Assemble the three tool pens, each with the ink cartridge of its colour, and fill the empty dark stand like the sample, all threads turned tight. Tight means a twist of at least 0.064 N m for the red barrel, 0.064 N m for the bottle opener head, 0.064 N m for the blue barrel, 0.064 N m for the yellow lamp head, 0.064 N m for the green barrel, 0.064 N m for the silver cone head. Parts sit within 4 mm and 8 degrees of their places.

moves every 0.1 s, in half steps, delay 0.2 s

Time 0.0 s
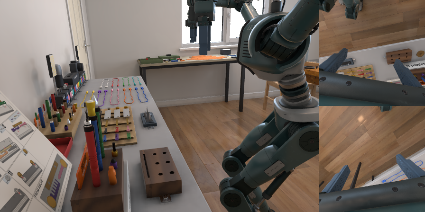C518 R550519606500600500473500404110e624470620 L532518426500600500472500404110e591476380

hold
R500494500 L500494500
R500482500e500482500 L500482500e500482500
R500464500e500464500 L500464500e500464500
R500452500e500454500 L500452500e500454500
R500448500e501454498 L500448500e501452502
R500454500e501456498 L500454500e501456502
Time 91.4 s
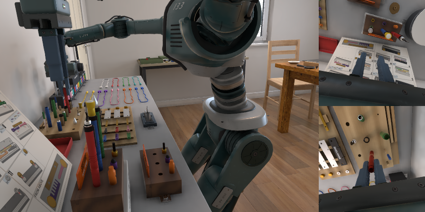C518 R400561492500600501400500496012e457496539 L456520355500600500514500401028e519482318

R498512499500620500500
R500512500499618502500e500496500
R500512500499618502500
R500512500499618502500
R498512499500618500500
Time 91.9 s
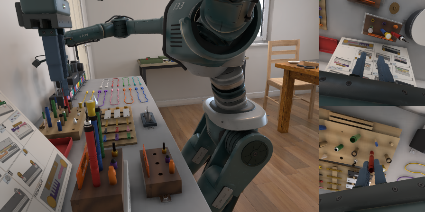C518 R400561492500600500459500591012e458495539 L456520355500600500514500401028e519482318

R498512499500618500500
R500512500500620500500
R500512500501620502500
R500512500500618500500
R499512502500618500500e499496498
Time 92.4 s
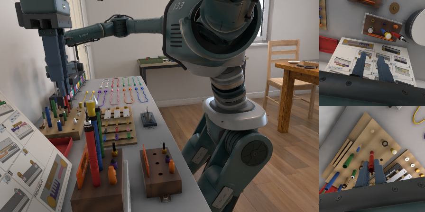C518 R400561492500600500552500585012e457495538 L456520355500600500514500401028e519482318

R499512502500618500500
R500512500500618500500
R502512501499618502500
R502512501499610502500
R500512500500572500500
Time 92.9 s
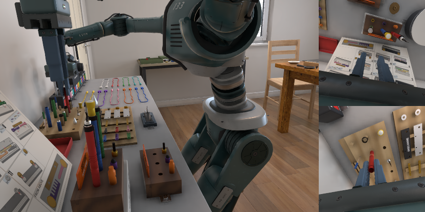C518 R399561492500600500600500494012e457493538 L456520355500600500514500401028e519482318

hold
hold
hold
R501506502498502499510
R501502502498502499511
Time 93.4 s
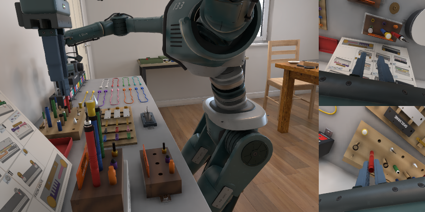C518 R400561492500600501583500445012e457493538 L456520355500600500514500401028e519482318

hold
R501494498500496500500
R501484498500480500500
R498476499500458500500
R498470501500430500500
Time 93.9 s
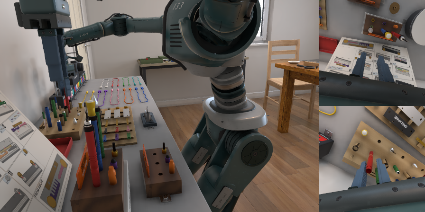C518 R400561492500600500584500445023e457493538 L455520355500600500514500401028e519482318

R500468500498404499503
R500468500498392499500
R500468500498388499500
R498470506500388500500
R498474512500388500500e501484502
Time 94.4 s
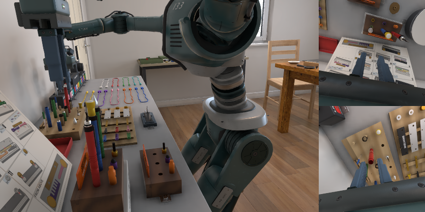C518 R400552492500600499598500522026e458490539 L455520355500600500514500401028e519482318

R496484520501388498500e508488509
R494494527499388498500
R495502532498392499500
R495506530498398499500
R495512524500424500500
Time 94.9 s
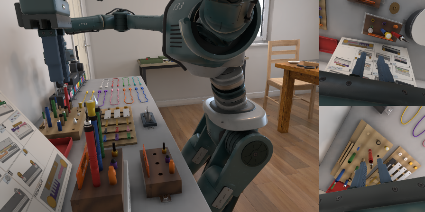C518 R399548496500600500541500591026e459489541 L455520355500600500514500401028e519482318

R496524522500452500500
R496550520500478500500
R496574520
R498576512
R499558504500500500500
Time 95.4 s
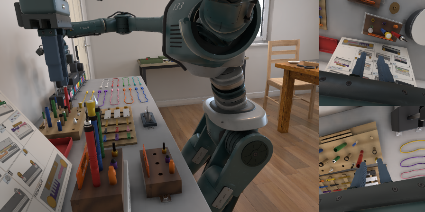C518 R398553503500600500482500598026e460493544 L455520355500600500514500401028e519482318

R500532500
hold
hold
hold
R501510502
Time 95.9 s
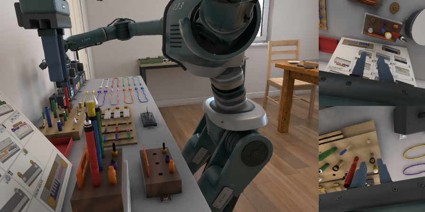C518 R397566504500600500482500598026e460498544 L455520355500600500514500401028e519482318

R501520502
R501522502
R500516500
R500510500
R500506500
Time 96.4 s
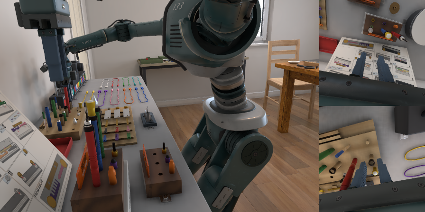C518 R398570505500600500482500598026e460500544 L455520355500600500514500401028e519482318

hold
hold
R500500500500500500474
hold
hold
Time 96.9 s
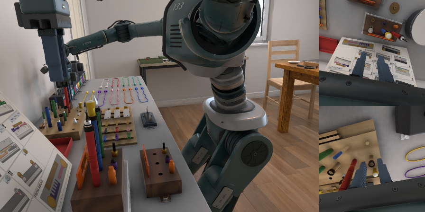C518 R398571505500600500482500598024e460500544 L455520355500600500514500401028e519482318

hold
hold
hold
R500474500
R500448500500496500500
R500438500501480496500
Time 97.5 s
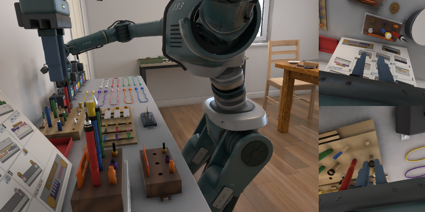C518 R398571505500600500482500598014e460500544 L455520355500600500514500401028e519482318

R502444499503458490500
R507448490507428485500
R510450480512404481500
R512454474516394480500
R511456470520392483500e481466451
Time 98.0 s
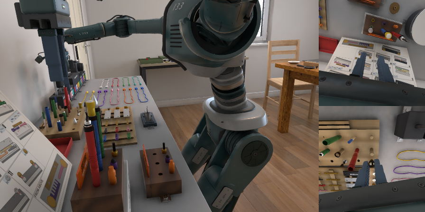C518 R398557504505600503452500588014e459494542 L455520355500600500514500401028e519482318

R507456469522390488500e491460462
R505458470525392493500
R505464470521402498500
R502474473518414501500
R499496483516428503500
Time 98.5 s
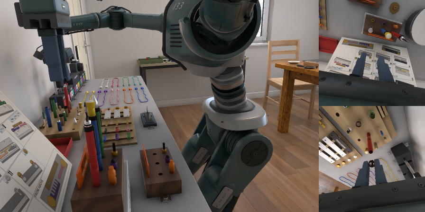C518 R401545496501595530400499507014e455486530 L455520355500600500514500401028e519482318

R496520493511444503500
R497538497506468502500
R498544499502488501500
R500530500
hold
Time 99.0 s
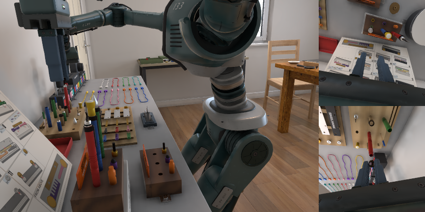C518 R401545492479591537413500450014e456484532 L455520355500600500514500401028e519482318

hold
R500500500
hold
hold
R498502506
R499506510
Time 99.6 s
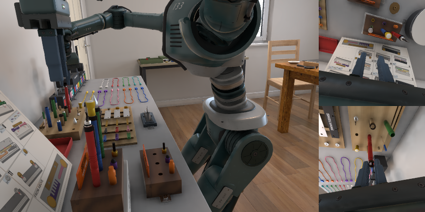C518 R401549492478591536414500449014e456485532 L455520355500600500514500401028e519482318

R500508508
R499508502
R500508500
R500508500
R499506504
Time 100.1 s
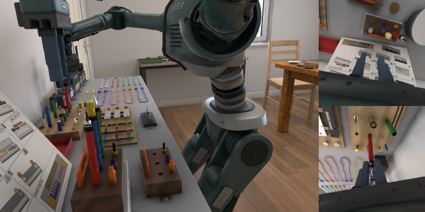C518 R400551493478591536414500449014e456486533 L455520355500600500514500401028e519482318

R496502505
R496502507
R496502505496500499500
R498502506486500492500
R501502504474500484500
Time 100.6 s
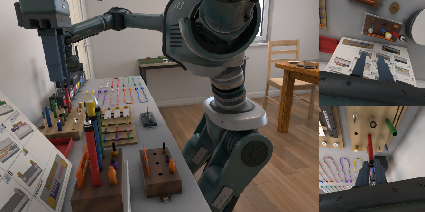C518 R400552494478591536414500449014e456487534 L455520355500600500514500401028e519482318

R501504502468500480500
R501504502466500479500
R500506500466500479500
R500506500468500482500
R502504501480500490500
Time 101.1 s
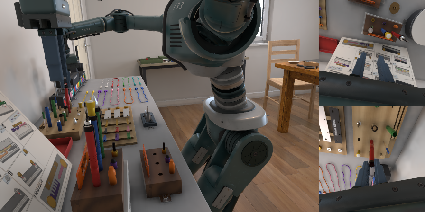C518 R400553495491598515414500449014e458490539 L455520355500600500514500401028e519482318

hold
R501500498
hold
hold
R498502491
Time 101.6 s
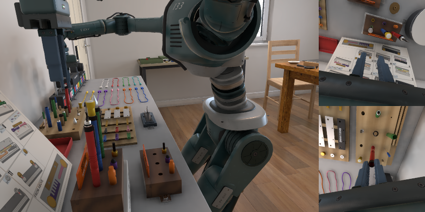C518 R400554495499600500414499449014e459493542 L455520355500600500514500401028e519482318

R499506483501500498511
R498506487
hold
R500500500
R502498501500504500500
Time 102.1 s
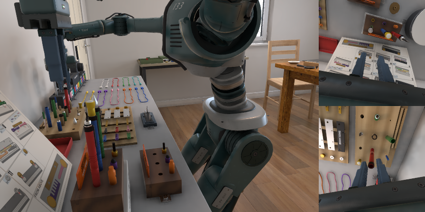C518 R400554493500600500414500449025e458493540 L455520355500600500514500401028e519482318

R500484500500526500500
R501470498501548502500
R509468492501560502497
R521478485500568500500
R535496473500584500500e505486506
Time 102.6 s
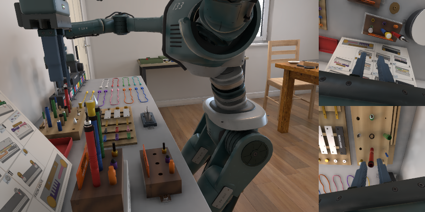C518 R400550492500600500404500471025e458491540 L455520355500600500514500401028e519482318

R546514464502600501500e505490506
R546532464502610501500e501502502
R538548472500614500500e499514502
R525562480499612502500e499522502
R514566488499608502500e497524497
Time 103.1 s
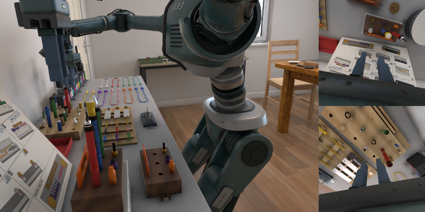C518 R409552485500600501411500545022e459489541 L455520355500600500514500401028e519482318

R508556494500590500500
R502540499500564500500
R500522500500534500500
R500508500500512500500
hold
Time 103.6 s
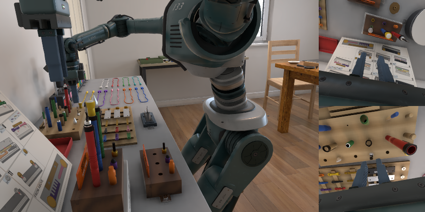C518 R413567482500600500476500597022e458495540 L455520355500600500514500401028e519482318

hold
R500518500
R501536498
R501546498
R498542499
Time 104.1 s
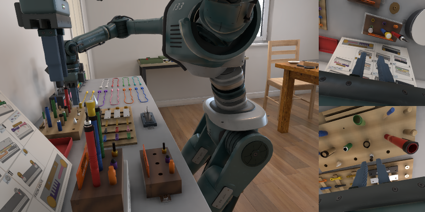C518 R413569482500600500482500598022e458496540 L455520355500600500514500401028e519482318

R500534500
R500522500
R500510500
R500504500
hold
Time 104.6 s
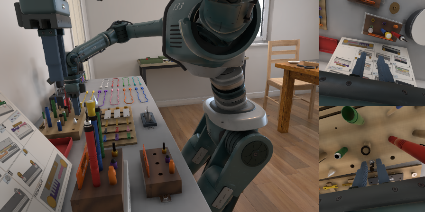C518 R413579482500600500481500598022e457501538 L455520355500600500514500401028e519482318

R500500500500500500479
R500500500
hold
hold
hold
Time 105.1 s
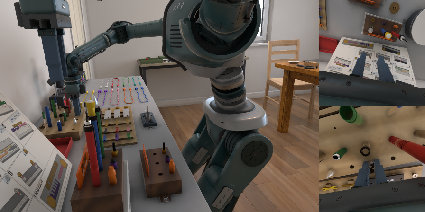C518 R413579482500600500481500598010e457501538 L455520355500600500514500401028e519482318

hold
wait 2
R500478500
R500456500500496500500
R499442502500474500500
R498440501500446500500
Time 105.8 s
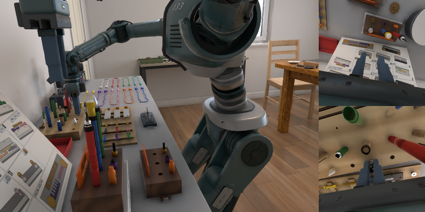C518 R413575482500600500480500598009e458499539 L455520355500600500514500401028e519482318

R498438501500422500500
R494436505501406498500
R492434506501400498500
R489434509499398498500e502470501
R481440515499398498500e505472504
